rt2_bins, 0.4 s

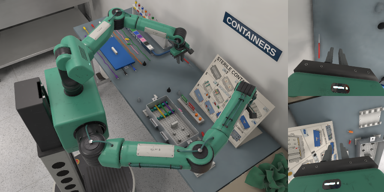R 745 -233 186, 0 0 -100, -98 -21 0, 27. L 720 307 99, 15 2 -99, -97 -19 -15, 18. Base. Camera 83 -794 1274, 21 60 -77, 94 -34 0

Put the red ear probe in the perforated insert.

0 128 128 128 128 128 128 193 175 184 115 128 120 128 214 128 128 128
